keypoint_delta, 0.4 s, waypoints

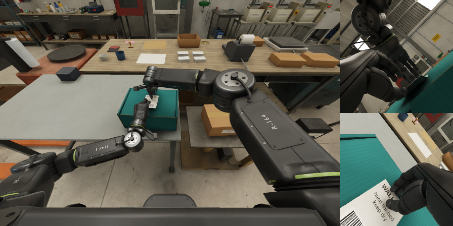R -108 435 496, 0 100 0, -28 0 96, 15, tips 13 25 104, 18 53 106, 4 53 105, -10 53 102, -24 56 92. L -112 417 396, 2 50 87, -11 86 -49, 19, tips 13 -23 105, 19 -55 105, 5 -55 105, -8 -34 55, -18 -33 50. Base. Head 0 50. Camera 577, 0 77 64, 100 0 0

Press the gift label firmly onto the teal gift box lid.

R500503500501499496499499504i500504500m500500500r500500500l500500500 L489486478498504495495514493t500500500i500501500m500501500r500500500l500500500 B500500500 E501500
